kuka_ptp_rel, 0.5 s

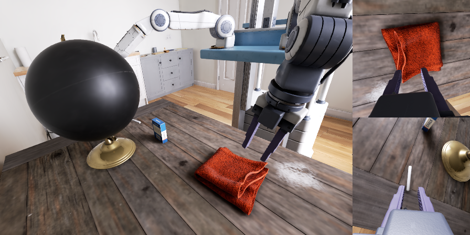R joints 29 74 54 37 67 -157, 819 -328 79, 13 55 -82, 92 24 31, 26. L joints 19 55 83 18 49 -32, 761 289 111, -1 -25 -97, 0 -97 25, 39. Torso joints 736. Camera 1092 426 381, -53 -71 -46, -77 63 -9

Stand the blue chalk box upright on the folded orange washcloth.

L: PTP_REL {A1 -1.72, A2 -1.71, A3 1.91, A4 -3.81, A5 -2.16, A6 3.83}
